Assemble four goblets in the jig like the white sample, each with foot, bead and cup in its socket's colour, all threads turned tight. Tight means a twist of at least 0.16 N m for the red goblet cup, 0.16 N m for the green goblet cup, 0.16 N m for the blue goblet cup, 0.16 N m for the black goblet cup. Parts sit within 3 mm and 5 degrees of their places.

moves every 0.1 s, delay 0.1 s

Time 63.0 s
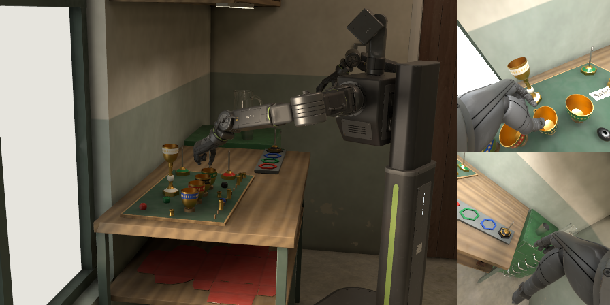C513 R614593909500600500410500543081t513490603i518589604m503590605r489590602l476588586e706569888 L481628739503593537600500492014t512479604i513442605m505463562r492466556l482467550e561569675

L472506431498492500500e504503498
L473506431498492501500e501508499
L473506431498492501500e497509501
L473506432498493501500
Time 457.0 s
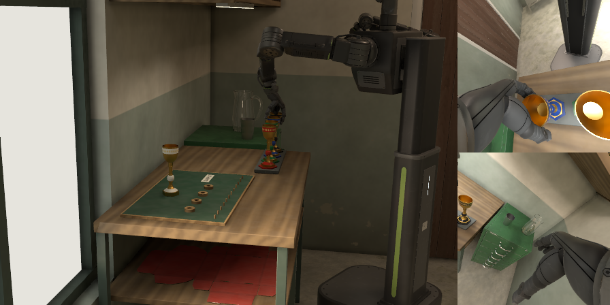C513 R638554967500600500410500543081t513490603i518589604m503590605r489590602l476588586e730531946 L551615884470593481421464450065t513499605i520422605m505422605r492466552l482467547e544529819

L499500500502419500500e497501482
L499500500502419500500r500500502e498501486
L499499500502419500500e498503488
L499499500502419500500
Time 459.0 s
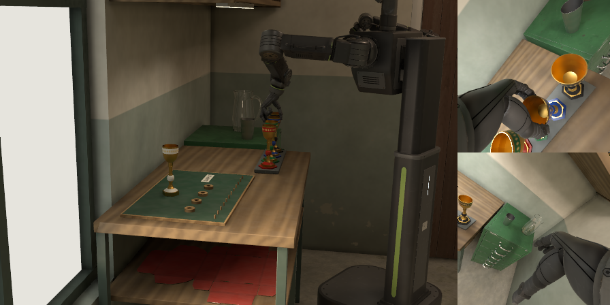C513 R638554967500600500410500543081t513490603i518589604m503590605r489590602l476588586e730532946 L552615884531594485585466459050t514492604i520430605m505429605r492467551l482467546e543531815

L502500500501581500500t498497500i499504500m500503500r500499498l500499498e499498491
L502500499501581500500t498495500r500499499l500499499
L502499499501581500500t499492500i500506500m500505500
L502499498501580499500t499489499m501506499r500499499l500499499
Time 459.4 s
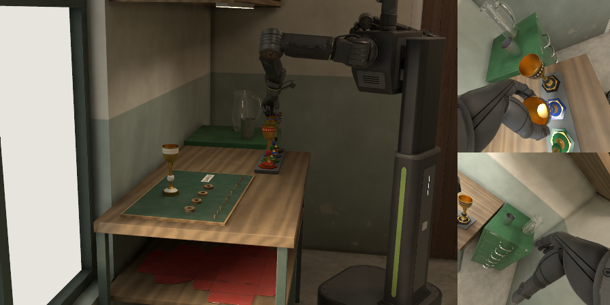C513 R638554967500600500410500544081t513490603i518589604m503590605r489590602l476588586e730531946 L552615884508594466523465409051t513493605i520430605m505429605r492466549l482466544e543530812

L502499498501580499500i500506500
L501500498501581499500t499490499e500517508
L501500497500581499500t499493500m500505500r499499499
L501499497500581499500t499494500i499505500m500504500
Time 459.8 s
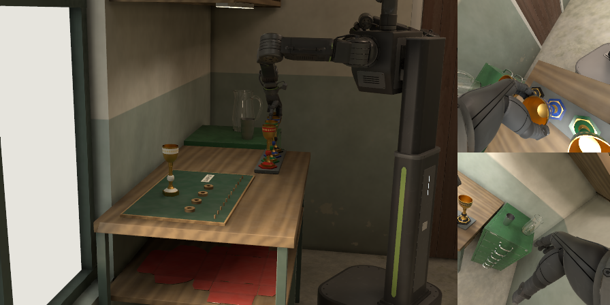C513 R638554967500600500410500544081t513490603i518589604m503590605r489590602l476588586e730531946 L552615884479594472445465424050t513492604i521430605m506429605r492465548l482465543e542534812

L502499497500581500500t499495500i499504500e503510521
L501500497500581500500t499494500r500500501l500501501
L501500497500581500500t499493500i499505500e505496526
Re499497500 L499499497500580500500t499492500m500505499e507484529
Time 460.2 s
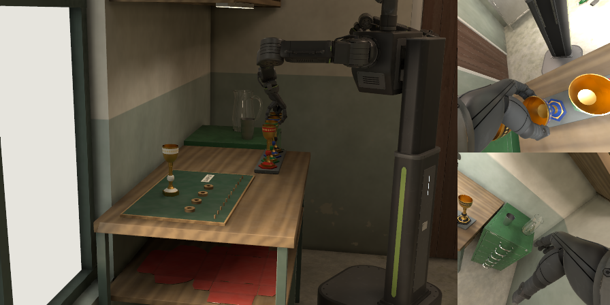C513 R638554967500600500410500543081t513490603i518589604m503590605r489590602l476588586e730532946 L552615884466594498406466495051t513493605i520430605m505429606r491465548l482465544e543538817

L499499497500580500500e508477529
L499499498500564500500t500497500i500502500m500502500e508477525
L499499498499541500500t500501500i500499500m500499500
L500499499499503501500t500501500m500498500
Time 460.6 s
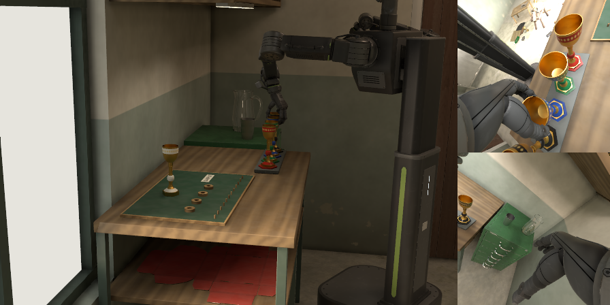C513 R638554967500600500410500544081t513490603i518589604m503590605r489590602l476588586e730531946 L552615884476594524431466564051t513493605i520430606m505429606r491465548l481466544e545533825

L500499500500466501500t499502500i500498500m500498500e499499498
L501500500500439501500t499502500i500498500m500497500e497500490
L501500500500426500500t500504500i500496500m500496500e496498486
L501500500500421500500t500504500i500494500m500495500r500500502l500500501e496495484
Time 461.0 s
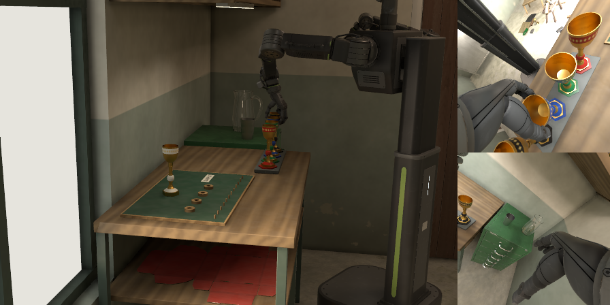C513 R638554967500600500410500544081t513490603i518589604m503590605r489590602l476588586e730531946 L551615884468594514415465539057t513496605i520427606m505426605r491465548l481466544e545531825

L500499501500419499500i500496500r500500503l500500503
L500499501501419500500r500500503e496495481
L499499501501419500500r500500503l500500502e495500476
L499499501501419500500l500500501e496500478
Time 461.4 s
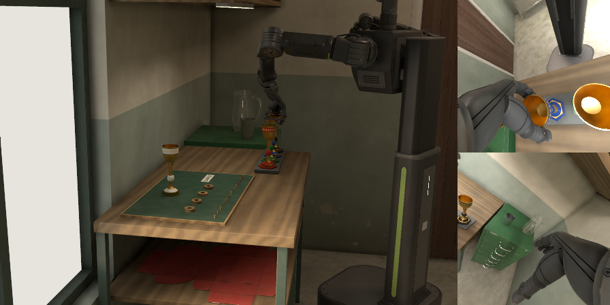C513 R638554967500600500410500544081t513490603i518589604m503590605r489590602l476588586e731531946 L551615884468594484416465459065t513499605i520422606m505422605r491465552l481466547e544529820

L499499501502419499500r500500502l500500501e496503478
L499499500502419499500e498500485
L499499500502419500500l501500501e498503487
L498499499501419500500r500501502l501501502
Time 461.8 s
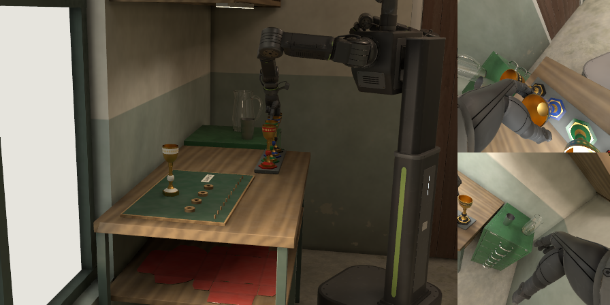C513 R638554967500600500410500543081t513490603i518589604m503590605r489590602l476588586e730531946 L552615884492594466478465409065t513499605i520422606m505422605r491465554l481466548e543529814

L498499500501419500500r500501501l501500501
L498499499501419500500l500501501
L498499499501419501500m500501500r500501500l500501501
L499499498501418501500t500496500i500504500m500505500e501506513
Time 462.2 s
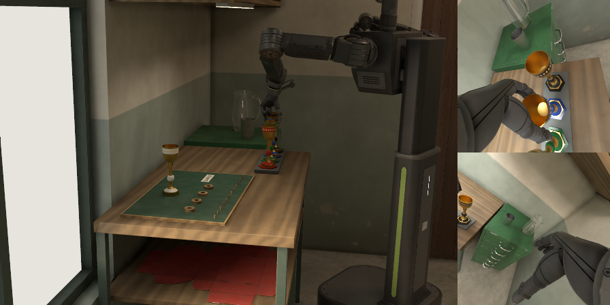C513 R638554967500600500410500543081t513490603i518589604m503590605r489590602l476588586e730532946 L552615884521594472556465425065t513499605i520422606m505422605r492466555l482467550e543530812

L499499497500419501500
L500499497500436501500t500496500i500504500m500505500e502505515
L500500497500461501500t500496500i500504500m500504500
L500500498500482501500t500496500i500504500
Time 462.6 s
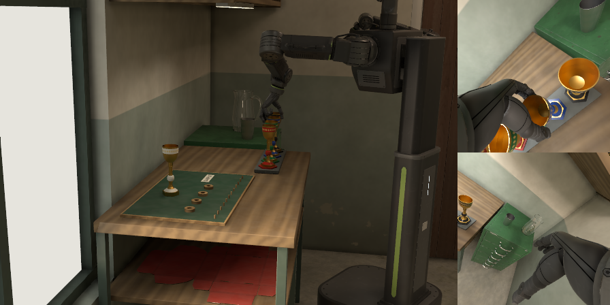C513 R638554967500600500410500544081t513490603i518589604m503590605r489590602l476588586e731531946 L552615884534594496593466489056t513495605i520427606m505427606r492467555l482467550e543532816

L500500498500494500500t500499500i499500500m500501500
Lt501487499i499505500m500507499r500499499l501500499
Lt502475496i499511499m500513497r500500497l501500498
L501500499500507500500t502474496i499512499m500514497
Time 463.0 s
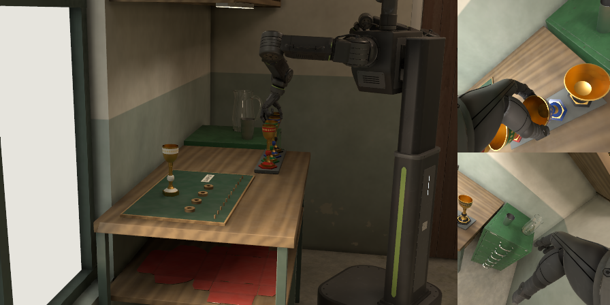C513 R638554967500600500410500543081t513490603i518589604m503590605r489590602l476588586e730531946 L552615884534594500594466498051t513492605i520429606m505428605r492466555l482467550e543532817

L501500500500529500500t501477496i499513498m499514497r500500498l501500498e500495497
L502499500500553499500t500484498i500510499m499511498r500500498l501500498
L502499500500570499500t499489499i500507500m500509499r500500498
L502499500500577500500t499493499i500505500m500507499r500500498l500500498e498496485
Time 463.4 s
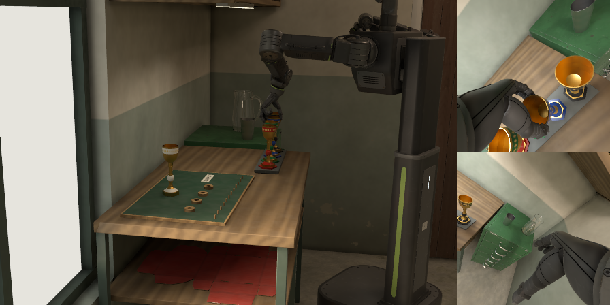C513 R638554967500600500410500543081t513490603i518589604m503590605r489590602l476588586e730532946 L552615884532594488588466468050t514491604i520429605m505429605r492466552l483467547e543531816

L502499500500580500500t498495500i500504500m500506500r500500498l500500498
L502500499500580500500t498496500i500503500m500505500r500499498
L503500499500580500500i500504500l500499499
L502500499501580499500t499493500m500506499e500507501
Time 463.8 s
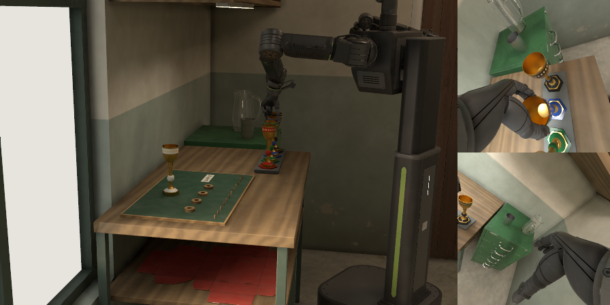C513 R638554967500600500410500544081t513490603i518589604m503590605r489590602l476588586e730531946 L552615884511594467533465412052t513493605i520429605m505429605r492466549l482467545e543530812

L502500498501580499500t499490499i500506500m500507499r500499499
L502499498501581499500t499488499l500499499
L502499497500581499500t499489499e500518511
L502500497500581499500t499490500i500505500r499499499
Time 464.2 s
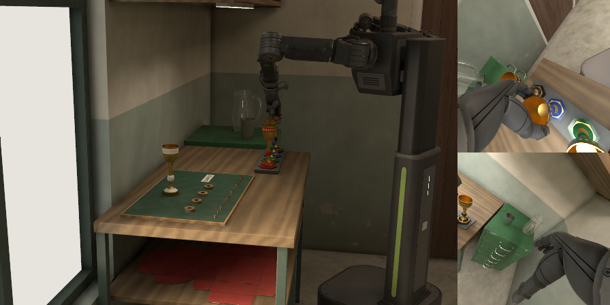C513 R638554967500600500410500543081t513490603i518589604m503590605r489590602l476588586e730532946 L552615884482594470453465419051t513492604i520429605m505429605r492465548l482466544e542533812

L502500496500581499500t499492500l500499499e503511521
L501500496500581500500m500506500
Re499498500 L501500496500580500500t499491499m500506499e505502524
L500500497500580500500t499489499m500507499e505494526
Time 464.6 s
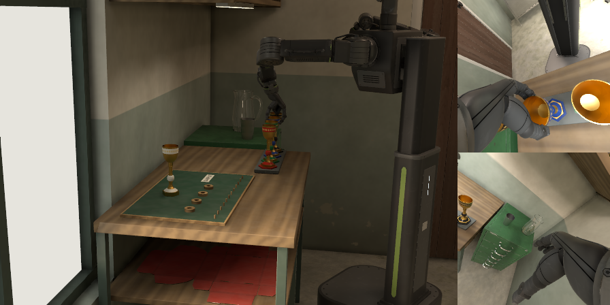C513 R638554967500600500410500544081t513490603i518589604m503590605r489590602l476588586e731531946 L551615884466594495407466485051t513493605i520429605m505429605r491464548l482465543e543537816

Re499500501 L500500497500580500500i500506500e507483529
L499499498500574501500t500493500i500504500m500505500e509475530
L499499498500553501500t500499500i500501500m500501500
L499499498499524501500t500501500i500499500m500499500
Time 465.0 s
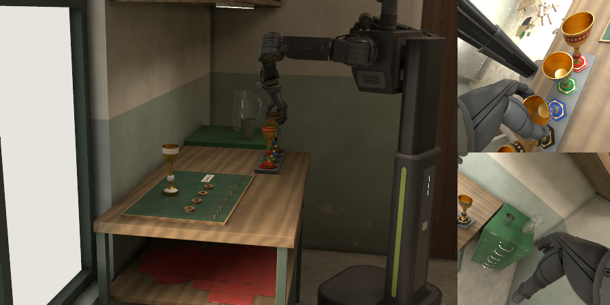C513 R638554967500600500410500543081t513490603i518589604m503590605r489590602l476588586e730531946 L552615884474594522427466559051t513493605i520429605m505429605r491464548l482465543e545534824

L499499499499487500500t499501500i500498500m500498500
L500499499500458500500t499502500i500498500m500498500e498500494
L501500499500439500500t500503500i500498500m500498500e497498490
L501499500500431500500t500505500i500495500m500495500r500500501l500500501
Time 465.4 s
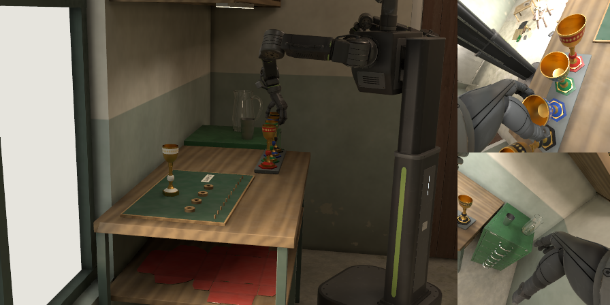C513 R638554967500600500410500543081t513490603i518589604m503590605r489590602l476588586e730532946 L551615884473594521425466557055t513494605i520427605m505427605r491464548l482465543e546532826

L501500500500429500500r500502503l500502504e497493487
L501499501500428500500r500502505l500501503
L501499501501428500500l501502504e496496482
L501499501501428500500r500500504l501501503e495502478
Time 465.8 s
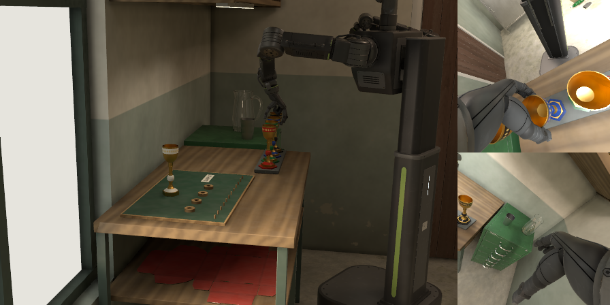C513 R638554967500600500410500544081t513490603i518589604m503590605r489590602l476588586e730531946 L551615884466594492408465481065t513499605i520422605m505422606r491466551l481466546e545529822

L500499500501428500500e495504477
L500499500501428499500
L499499500501428499500r500500501l500500501e497502483
L499499501501429499500t500496500i500503500m500504500e498502487
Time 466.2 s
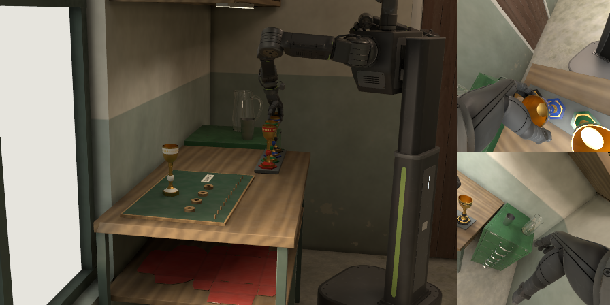C513 R638554967500600500410500543081t513490603i518589604m503590605r489590602l476588586e730531946 L552615884481594470449465421065t513499605i520422605m505422605r491466554l482467549e543529815

L499499501501428500500t500495500i500505500m500505500e498506489
L499499501501435500500t500495500
L499499500501454500500t500495500i500505500m500505500
L500499500501475500500t500495500i500502500m500502499
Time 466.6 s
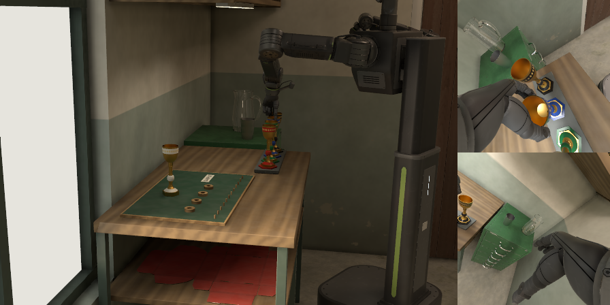C513 R638554967500600500410500543081t513490603i518589604m503590605r489590602l476588586e730531946 L552615884506594466517465408056t513495605i520427605m505426606r491466555l482467550e543530812

Lt501485499i500506500m500507499r500500498l501500499
Lt502476497i499511500m500512498l501500498
Lt502479497r500500497
Li499513499m500513498l501500498
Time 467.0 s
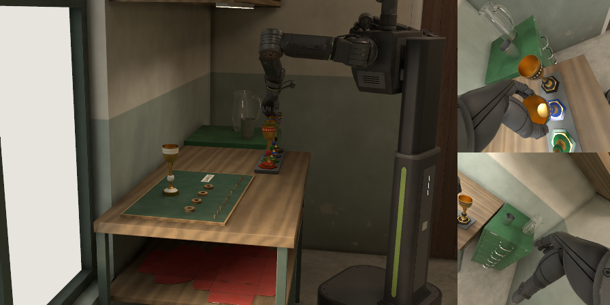C513 R638554967500600500410500543081t513490603i518589604m503590605r489590602l476588586e730531946 L552615884511594468529466411050t512490605i520429606m505427605r491466553l482467548e542530811

Lt501486498i499509499m500510499r500500498l501500498
L501500498500517500500t501489499i499508499m500508499r500500498l500500498
L502500498500540500500t501490499i499506499m500507499r500500498l500500498
L502500497500562500500t501492500i499505500m500506500r500500498l500500498
